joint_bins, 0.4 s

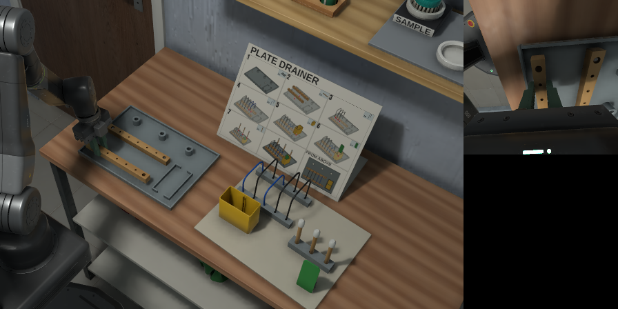R joints -25 36 112 -14 37 -53, 423 64 44, -1 -17 -99, 100 0 -1, 20. Torso joints 482. Base. Camera -339 -870 1429, 54 33 -77, 56 -83 4

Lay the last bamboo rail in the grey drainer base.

128 133 129 126 122 131 0 128 128 128 128
